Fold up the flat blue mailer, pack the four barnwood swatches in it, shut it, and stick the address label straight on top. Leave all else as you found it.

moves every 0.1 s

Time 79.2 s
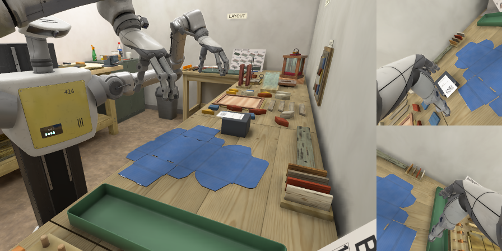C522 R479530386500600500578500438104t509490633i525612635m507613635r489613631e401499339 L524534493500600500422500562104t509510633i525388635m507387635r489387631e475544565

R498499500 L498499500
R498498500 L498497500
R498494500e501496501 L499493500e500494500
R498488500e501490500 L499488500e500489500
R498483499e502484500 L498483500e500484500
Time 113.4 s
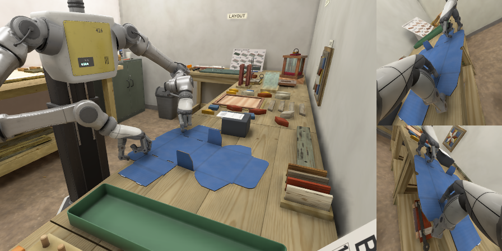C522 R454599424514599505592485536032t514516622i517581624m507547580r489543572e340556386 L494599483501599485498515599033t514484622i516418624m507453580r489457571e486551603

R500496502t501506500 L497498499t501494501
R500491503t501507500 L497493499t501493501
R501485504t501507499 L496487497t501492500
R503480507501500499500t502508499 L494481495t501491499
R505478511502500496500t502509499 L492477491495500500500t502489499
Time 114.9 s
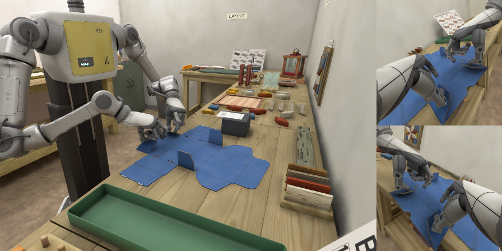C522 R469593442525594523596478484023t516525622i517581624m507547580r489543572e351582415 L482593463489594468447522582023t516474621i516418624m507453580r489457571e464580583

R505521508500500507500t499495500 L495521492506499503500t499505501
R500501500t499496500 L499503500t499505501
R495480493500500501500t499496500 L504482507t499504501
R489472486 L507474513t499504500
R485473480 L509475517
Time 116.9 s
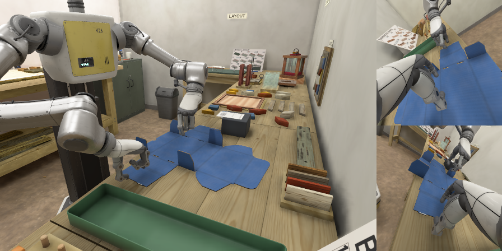C522 R459595392511599512570483569028t515520622i517581624m507547580r489543572e352542377 L497582439500600500527500596029t515480622i516418624m507453580r489457571e502544549

hold
L500500501500500500500
L500500500
hold
R500499501
hold
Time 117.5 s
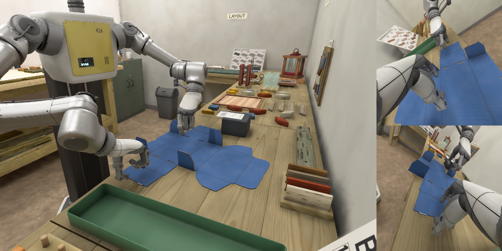C522 R459595392511599512570484569028t515520622i517581624m507547580r489543572e352542377 L497581439500600500527500596029t515480622i516418624m507453580r489457571e502544549

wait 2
Lt500500501i500499501m500500501
Lt499505506i501492507m499499512
Lt496516511i503481511m499491533
Lt495525510i506475509m499460549
Lt496522505i506483504m501444541
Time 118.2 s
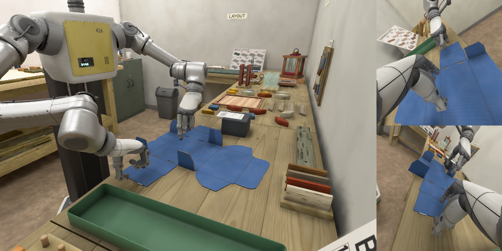C522 R459595392511599512570484569028t515520622i517581624m507547580r489543572e352542377 L497582439500600500527500596060t511495633i519397635m505442616r489457571e502544549

Lt498513500m501452519
Lt499506499i504496500m501472503
Lm501486500
hold
L500504501t501495500i500505500m500505500
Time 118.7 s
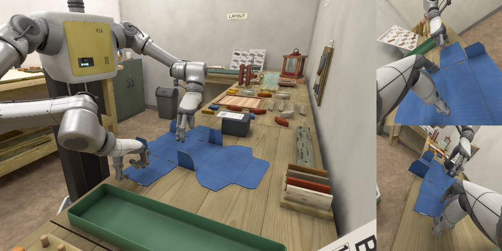C522 R459595392511599512570484569028t515520622i517581624m507547580r489543572e352542377 L497582439500600500527500596104t509510633i525388635m507388636r489457571e502544549

L500511501t501491501i500508501m500511500
L501516501i500509500m500511500
L501517501t501496500m500503500
L501517501t501497500m500502500
L501517501t501497500i500497499
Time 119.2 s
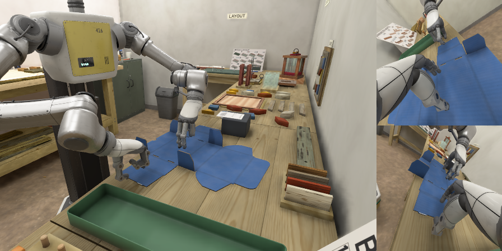C522 R459595392511599512570484569028t515520622i517581624m507547580r489543572e352542377 L498590439500600500527500596085t510500634i525400636m507399635r489457571e500548549

L501516501t500500499m500500499
L500514501t500492501i500503500m500504500r500500499
R501501501499500500500 L499513501t500499500i500500499m500501500r500500501
R503506502 L499513502t500499500r500500501
R503509503499501500500 L500512502t500502500i501500500
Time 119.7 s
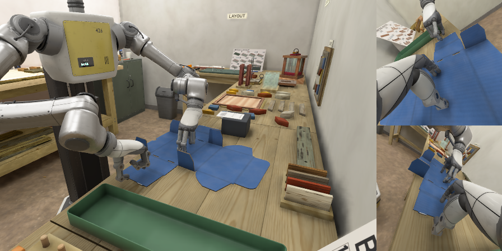C522 R460597393511599511570484569028t515520622i517581624m507547580r489543572e353543377 L498596438501600499527501596079t511496634i525399635m507402635r489457572e498551549

R503509502 Lt500502500m500497501
R503507503 Li500502500r500500499
R504503505 Lt500502500i500502500m500495501
R504500506
R505500507t500500501 Lm500494502
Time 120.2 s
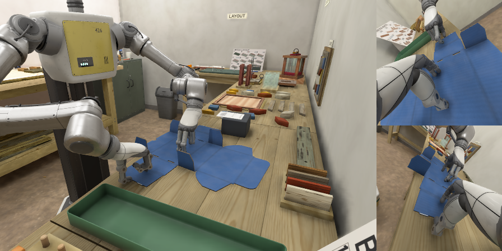C522 R461599394511599510571485569028t515520621i517581624m507547580r489543572e354545378 L498597438501600499527500596080t511497634i526399635m507404634r489457571e498551549

R504499506 Lm500493502
R503498504 Li500502501m500492502
R502496503
R502492503t501504500 Lm500491502
R502487503t501506500 Li500502500m500490502
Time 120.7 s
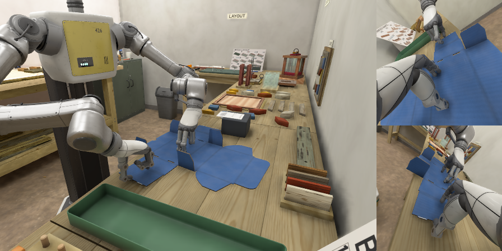C522 R462598395511599510571485569032t514516623i517581624m507547580r489543572e355545378 L498597438501600499526501596080t511497634i526400636m507404635r489457571e498551549

R503483505501500499500 L501512504501501501500m500489502
R504480507503500497500t501508499
R506479509505500495500t502509499 Lm500488502
R507480512506500494500t502511498 Lt500503500i500499500
R509482514507500494500t502512498 Lm500487502
